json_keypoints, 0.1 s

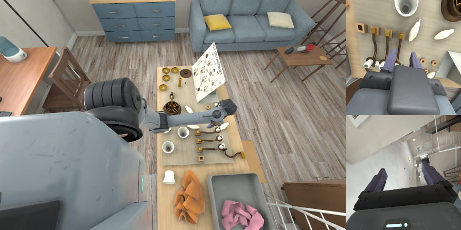R 580 -395 1515, 98 -5 18, 18 24 -95, 94. L 420 364 990, -23 1 -97, 4 100 0, 40. Base. Head 85 63. Camera 166 62 1757, 4 44 -89, 100 -9 0
{"right": {"points": [461.7, -388.4, 1493.7, 569.1, -408.6, 1569.2, 590.1, -381.1, 1460.6]}, "left": {"points": [448.5, 362.4, 1106.7, 421.6, 393.4, 990.0, 419.1, 333.7, 990.0]}, "base": [0.0, 0.0, 0.000], "head": [1.483, 1.108]}

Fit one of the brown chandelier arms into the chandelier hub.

{"right": {"points": [461.6, -388.8, 1493.9, 569.0, -409.0, 1569.4, 590.1, -381.5, 1460.8]}, "left": {"points": [448.4, 353.5, 1076.1, 421.5, 382.7, 959.5, 418.6, 326.9, 959.5]}, "base": [0.0, -0.1, 0.000], "head": [1.481, 1.108]}
